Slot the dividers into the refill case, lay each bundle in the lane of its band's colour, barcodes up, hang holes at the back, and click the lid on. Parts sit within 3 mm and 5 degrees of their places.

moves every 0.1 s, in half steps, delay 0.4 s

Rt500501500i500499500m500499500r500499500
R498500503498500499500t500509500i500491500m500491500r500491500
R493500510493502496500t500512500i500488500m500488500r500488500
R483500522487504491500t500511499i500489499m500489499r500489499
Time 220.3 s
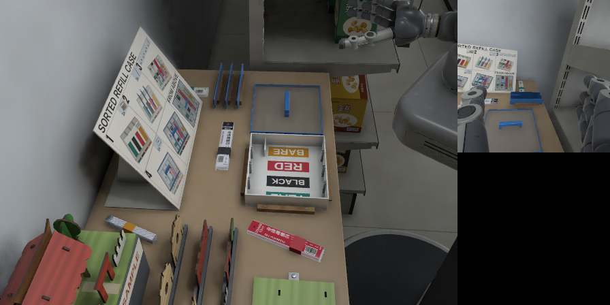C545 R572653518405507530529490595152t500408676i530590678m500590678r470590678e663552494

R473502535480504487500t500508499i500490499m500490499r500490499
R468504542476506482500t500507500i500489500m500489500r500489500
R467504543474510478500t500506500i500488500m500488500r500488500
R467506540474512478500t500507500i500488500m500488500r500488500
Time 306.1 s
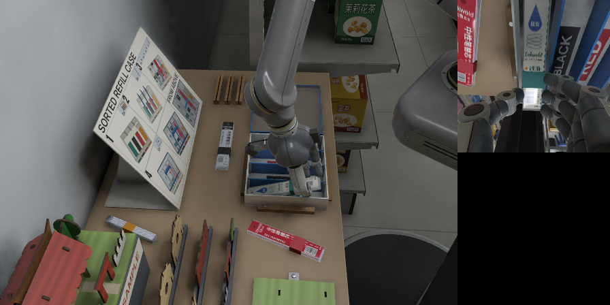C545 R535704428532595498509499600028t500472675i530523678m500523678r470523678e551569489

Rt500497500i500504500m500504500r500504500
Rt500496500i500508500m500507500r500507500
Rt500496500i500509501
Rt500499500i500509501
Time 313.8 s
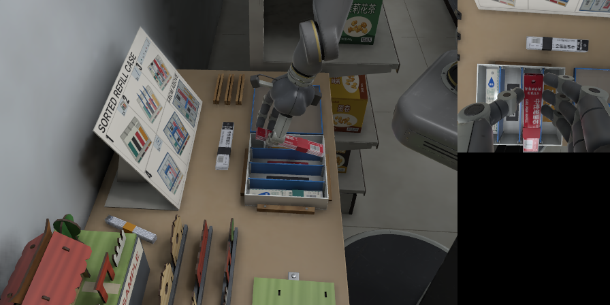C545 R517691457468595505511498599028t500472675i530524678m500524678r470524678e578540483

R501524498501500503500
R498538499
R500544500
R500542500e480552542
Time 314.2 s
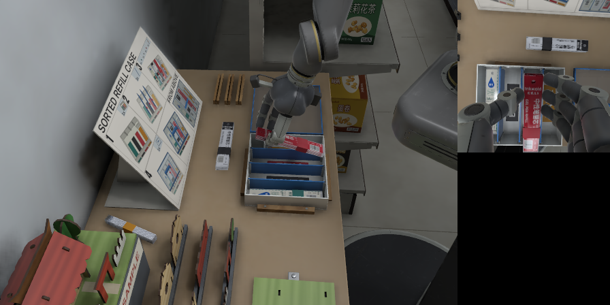C545 R517691457468595505511498599028t500472675i530524678m500524678r470524678e578540483

R500532500
R500520500
R500510500
hold
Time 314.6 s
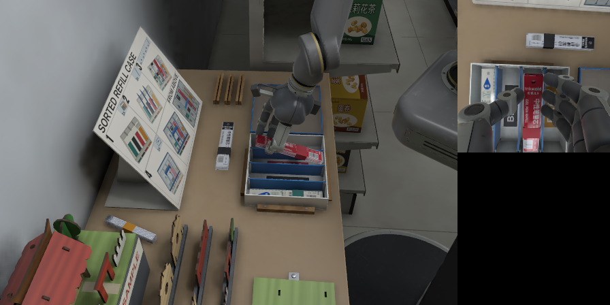C545 R517699457467594505511498599028t500472675i530524678m500524678r470524678e573549491

hold
hold
Rt500510497i500494498m500494498r500494498
Rt500499500i500499500m500499500r500499500
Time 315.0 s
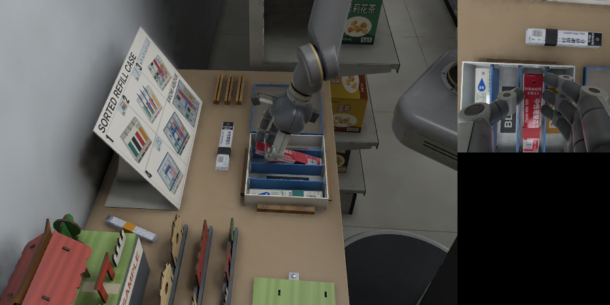C545 R517704457467594505511498599028t500472675i530524678m500524678r470524678e571555496

Rt500498500i500502500m500502500r500502500
Rt500498500i500503500m500503500r500503500
Rt500497500i500504500m500504500r500504500
Rt500497500i500504500m500504500r500504500
Ri500505500m500505500r500504500
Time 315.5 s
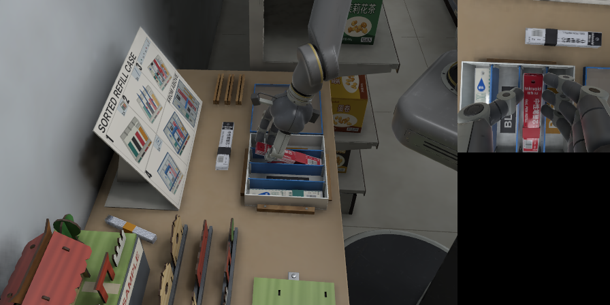C545 R517704457467594505511498599030t500470675i530524678m500524678r470525678e571555496

Ri500504500r500503500
Ri500503500r500502500
hold
Rr500501500
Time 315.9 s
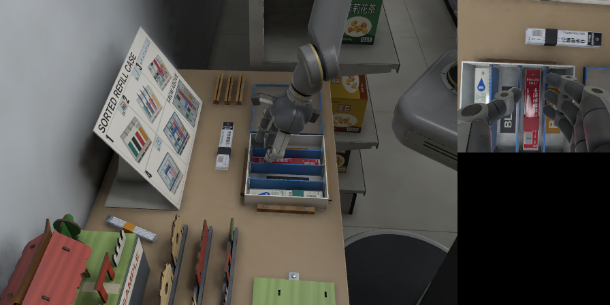C545 R517704457467594505511498599038t500467675i530528678m500529678r470529678e571555496

Rt500499501
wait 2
R500490500t500498500i500502500m500502500r500502500
R499480502497504501500
R491470513494518501500
R481468526491534503500
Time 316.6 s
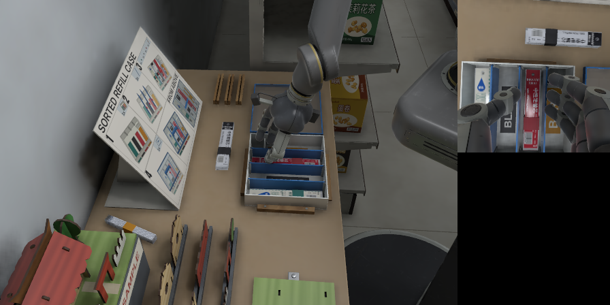C545 R517704457467594505511498599042t500466676i530532678m500532678r470532678e571555496

R470478540486552507500e522494510
R461492549482566510500e518516531
R457500556479574510500e514528538
R456502557478576512500e512532536
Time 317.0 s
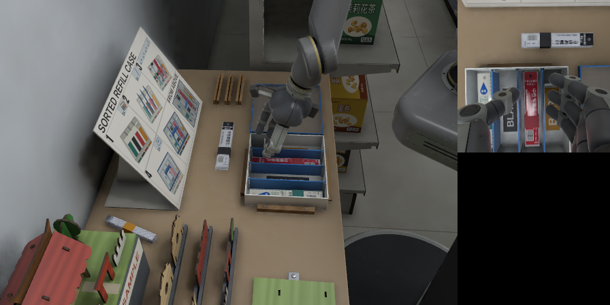C545 R515699459467594506521501598046t500464676i530534678m500533678r470533678e574551493

R456506557479576510500e505532532
R459508557477574509500e500532526
R459510552477570506500e496528521
R461512549478564505500e493526515
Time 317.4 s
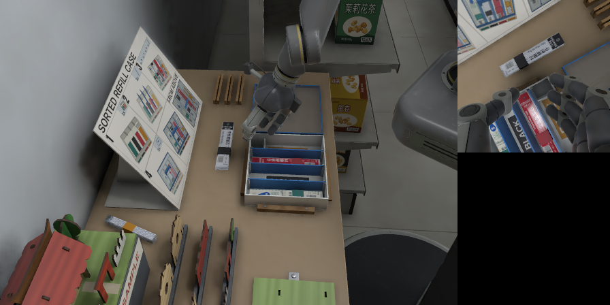C545 R507697470465593510565517574046t500464676i530534678m500533678r470534678e578552498

R468512542483554504500e491524511
R474510533486544503500
R483506522492530502500
R491506513496516502500
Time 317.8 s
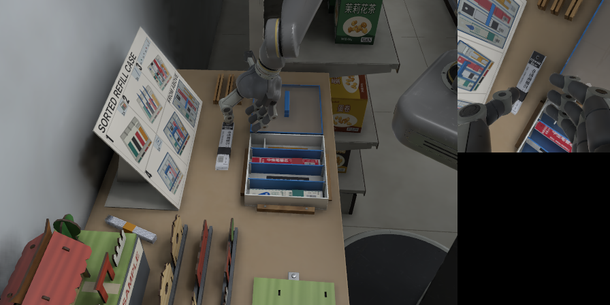C545 R498699482466593513592530525046t500464676i530534678m500533678r470534678e578559504

R497502505499506502500
R499500502
R498498499500500500500
R500500500
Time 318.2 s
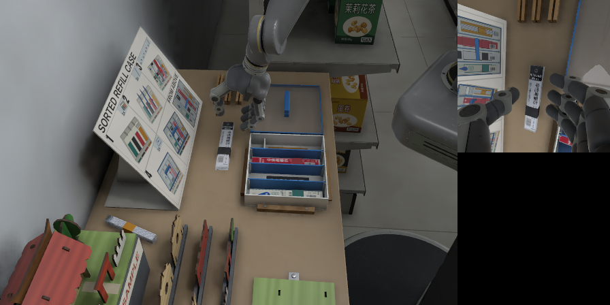C545 R493701488469594514594532494046t500464676i530534678m500533678r470534678e576563505

hold
hold
R496506502497500493500
R491514503494500484500
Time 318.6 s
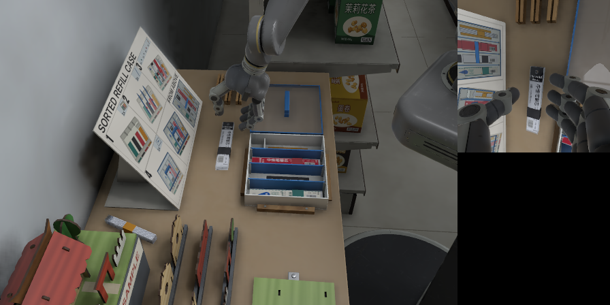C545 R492701488468594514594533492046t500464676i530534678m500533678r470534678e576564505

R484524506489500476500e479548517
R482532510488500471500e479576532
R484536511486502470500
R482538505485502471500
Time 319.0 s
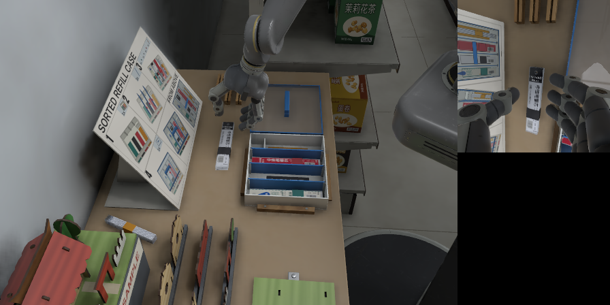C545 R492702489472595513595529492046t500464676i530534678m500534678r470534678e575564505

R487536501490500479500
R494534501
R501526503499500497500
R503516499
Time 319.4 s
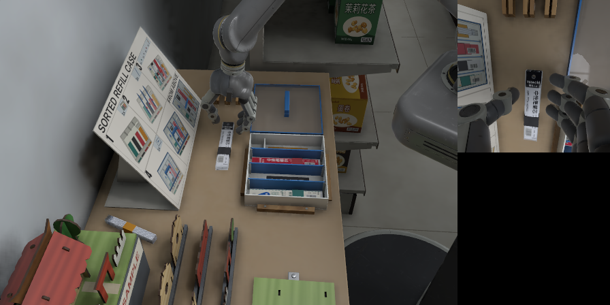C545 R489709491493600503599508489046t500464676i530534678m500534678r470534678e569577510

R500508500
R500502500
hold
hold
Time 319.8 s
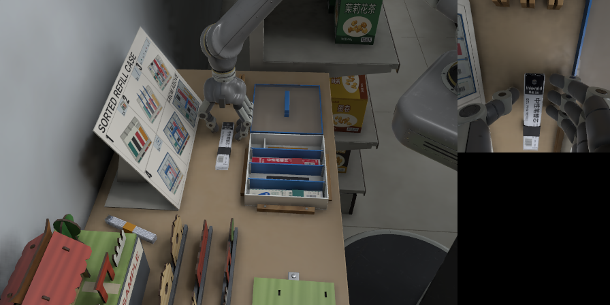C545 R488716491500600499599499489046t500464676i530534678m500534678r470534678e564587510

Rt500505500i500495500m500495500r500495500
hold
Rt500505500i500495500m500495500r500495500
Rt500505500i500495500m500495500r500495500
Rt500505500i500495500m500495500r500495500
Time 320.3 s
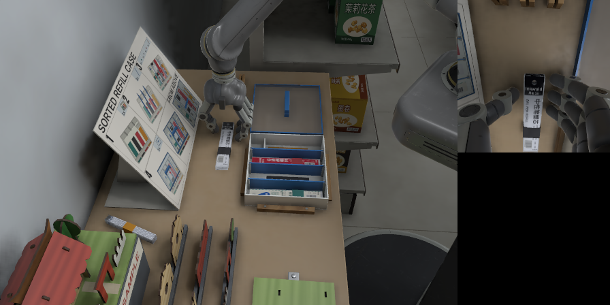C545 R488717491500600500599500489046t500464676i530534678m500533678r470534678e564587510

Rt500505500i500495500m500495500r500495500
Rt500501500i500495500m500495500r500495500
Rt500501500i500499500m500499500r500499500
Rt500510497i500496499m500496499r500496499
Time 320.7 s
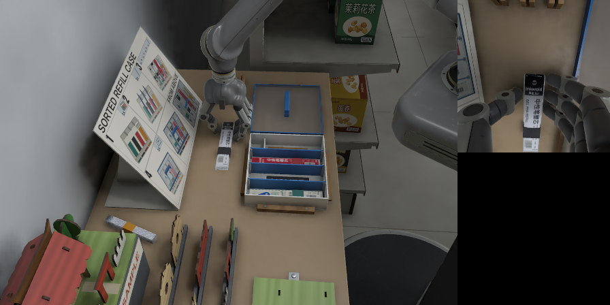C545 R488717491500600500599500489034t500470676i530528678m500527678r470527678e564587510

Rt500519493i500493497m500492497r500492497
R500498500t500524491i500489496m500489496r500489496
R500490500t500522492
R502474497501498503500t500522492i500488496m500488496r500488496
R508450488503490507500
